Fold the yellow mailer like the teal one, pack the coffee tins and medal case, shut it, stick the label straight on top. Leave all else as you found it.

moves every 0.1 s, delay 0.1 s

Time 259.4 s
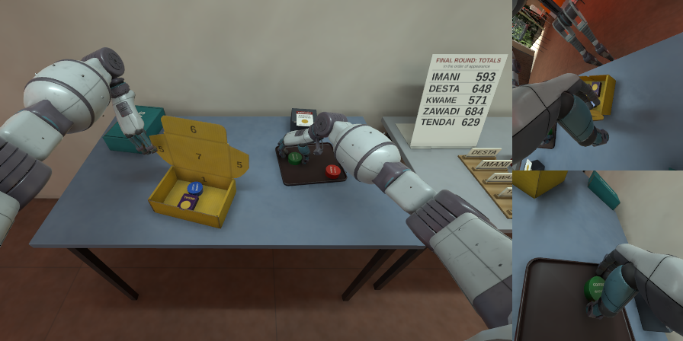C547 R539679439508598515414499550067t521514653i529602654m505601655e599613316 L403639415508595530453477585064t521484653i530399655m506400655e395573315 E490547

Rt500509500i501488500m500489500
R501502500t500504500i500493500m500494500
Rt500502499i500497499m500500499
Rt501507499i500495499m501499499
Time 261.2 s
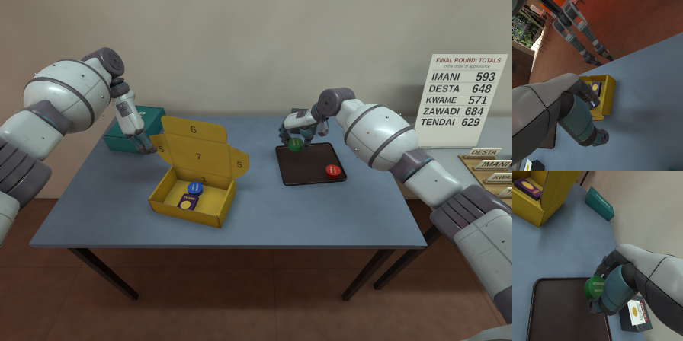C547 R536654430509598516412500548051t521520654i530592655m506591655e610607313 L403639415508595530453477585064t521484653i530399655m506400655e395573315 E490547

R483499451499497500500
R483500451499497500500
R483502451499497501500
R483502451499497501500
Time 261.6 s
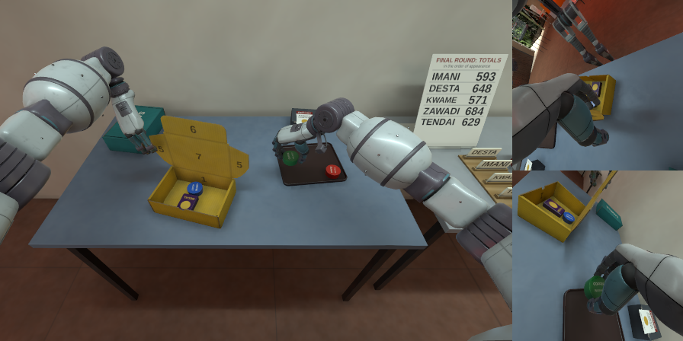C547 R529652409508598517410500544051t521520654i530592655m506591655e620609303 L403638415508595530453477585064t521484653i530399655m506400655e394573315 E490547

R483501451499497500500
R482501451499497500500
R483501452499497500500
R481501452499496501500
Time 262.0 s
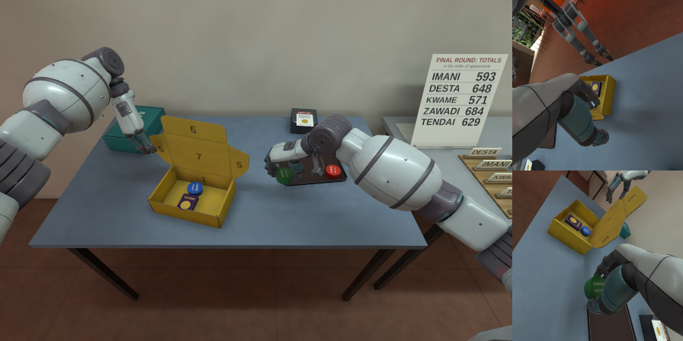C547 R522653387507598517409500540051t521520654i530592655m506591655e626611295 L403638415508595530453477585064t521484653i530399655m506400655e394573315 E490547

R477501456499496501500t502513498m500496499
R467501468499497500500
R457500482499497500500
R450500497500497500500
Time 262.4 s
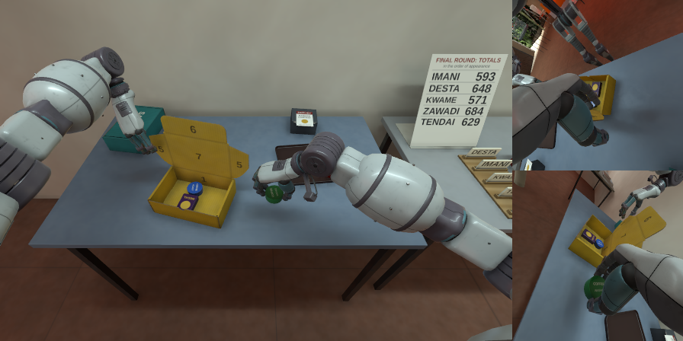C547 R511653369506598517407500536051t522521653i530592655m506591655e626615291 L403638415508595530453477585064t521484653i530399655m506400655e394573315 E490547

R449501507500497500500
R450501513499497500500
R453500518500497500500
R456500524500497500500
